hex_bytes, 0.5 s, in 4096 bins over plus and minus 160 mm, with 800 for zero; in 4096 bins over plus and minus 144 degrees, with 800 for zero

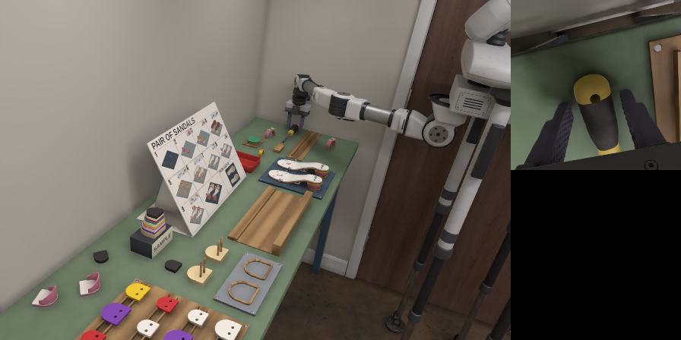R 270 738 1858, -1 100 -1, 92 1 -38, 49. Base. Camera 761, 5 47 88, 99 -11 0

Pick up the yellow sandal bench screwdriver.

7FE7FD82C80080080094C800800800
